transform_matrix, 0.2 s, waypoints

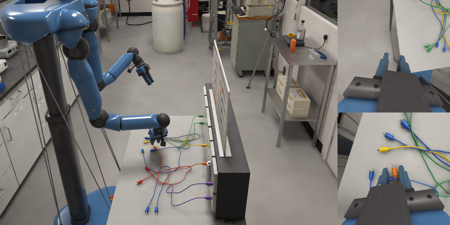R 405 -92 51, -19 46 -87, 93 37 -1, 28. L 409 352 221, 45 -21 -87, -42 -91 0, 28. Base. Camera 366 -1627 1094, 7 87 -49, 100 -9 -3
right matrix: -0.321 0.927 -0.194 0.405 0.804 0.375 0.461 -0.092 0.500 -0.008 -0.866 0.051; gripper: 0.028
left matrix: 0.787 -0.421 0.451 0.409 -0.366 -0.907 -0.208 0.352 0.496 -0.002 -0.868 0.221; gripper: 0.028
base: 0.000 0.000 0.000

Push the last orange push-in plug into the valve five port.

right matrix: -0.299 0.937 -0.182 0.404 0.813 0.350 0.466 -0.091 0.500 -0.008 -0.866 0.030; gripper: 0.020
